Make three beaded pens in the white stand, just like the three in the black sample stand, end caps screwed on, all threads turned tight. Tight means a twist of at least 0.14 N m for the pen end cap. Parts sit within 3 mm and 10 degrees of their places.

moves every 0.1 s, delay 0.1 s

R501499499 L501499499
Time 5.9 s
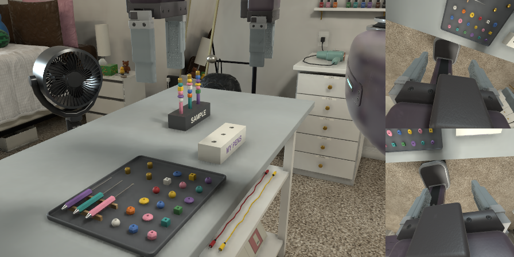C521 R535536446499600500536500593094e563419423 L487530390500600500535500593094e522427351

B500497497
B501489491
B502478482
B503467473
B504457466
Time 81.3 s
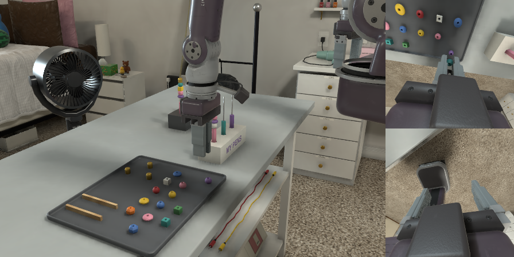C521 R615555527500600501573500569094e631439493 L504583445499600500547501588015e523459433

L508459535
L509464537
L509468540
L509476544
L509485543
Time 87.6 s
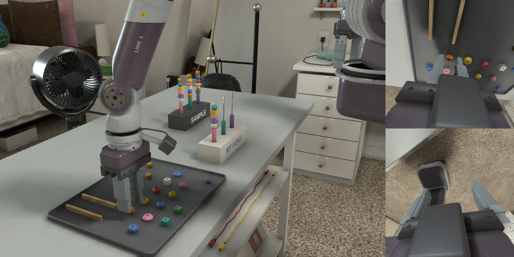C521 R614555527500600501573500569094e631439493 L466603410501600500547500588028e500486407

hold
L502500500
hold
L501499500500500500486
hold
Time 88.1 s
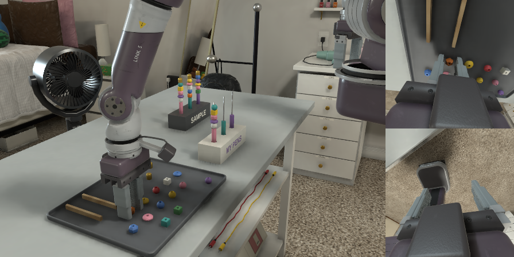C521 R614555527500600501573500569094e631439493 L466605410500600500547500588028e500487408

hold
hold
L501497500
L502488501
L504478504
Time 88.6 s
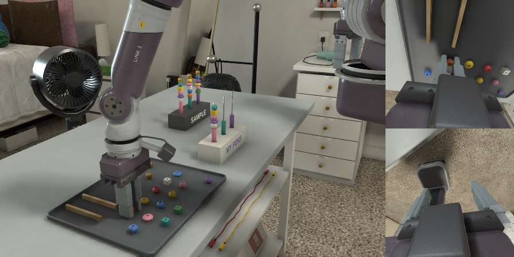C521 R614555527500600501573500569094e631439493 L466604410501600500547499588016e501485408

L512473516
L520472529
L524472536
L525474538
L525475538
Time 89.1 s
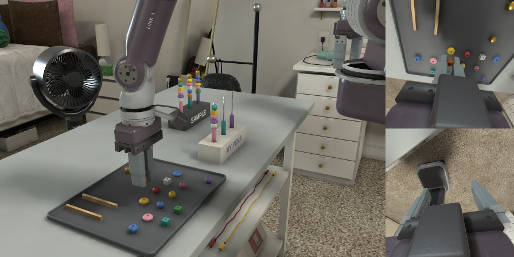C521 R614555527500600501573500569094e631439493 L473592421500600500547500588016e507473415

L525474538
L526474538
L526474538
L525475537
L525475538
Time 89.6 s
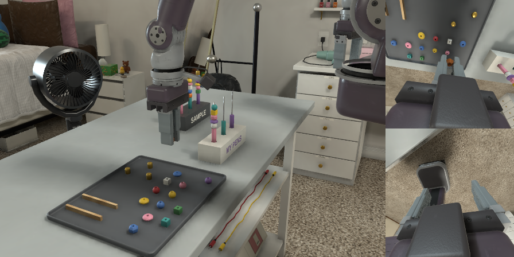C521 R615555527500600501573500569094e631439493 L488576444500600500547500588016e522458429

L525475538
L525476538
L526479540
L527483541
L527489542500500500500
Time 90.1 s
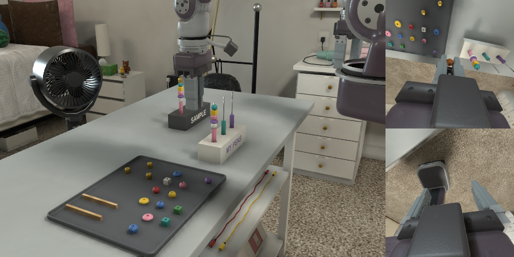C521 R615555527500600501573500569094e631439493 L502564466500600500547500588016e535451439

L528495543
L527499541
L524500536
L518500527
L511499517
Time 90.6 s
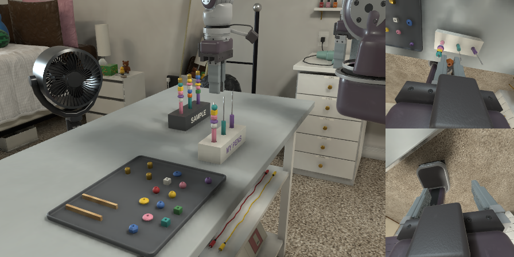C521 R615555527500600501573500569094e631439493 L516562487500600499547501588016e543454449

L505500508
L502500502
hold
hold
hold
hold
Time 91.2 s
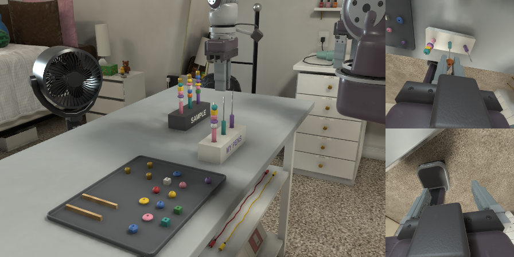C521 R615555527500600501573500569094e631439493 L518563490500600500547500588016e544454450

L500499499
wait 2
L500500498
L501502498
L502504499
L502505499
L502504498
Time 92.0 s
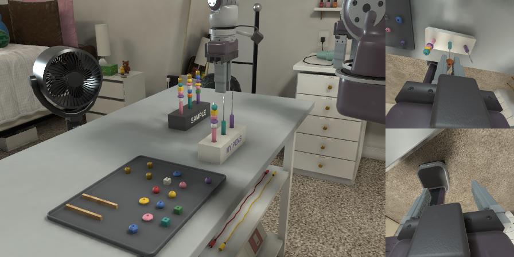C521 R615555527500600501573500569094e631439493 L518564490500600500547500588016e544455451

L502504498
L501504499
L501505499
L501505499
L500504499
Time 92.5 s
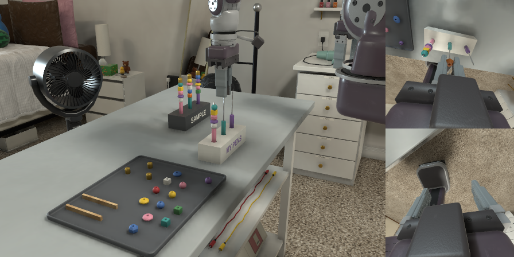C521 R615555527500600501573500569094e631439493 L519567490500600500547500588016e543457452

L500503499
hold
hold
hold
L500509499
L500520499
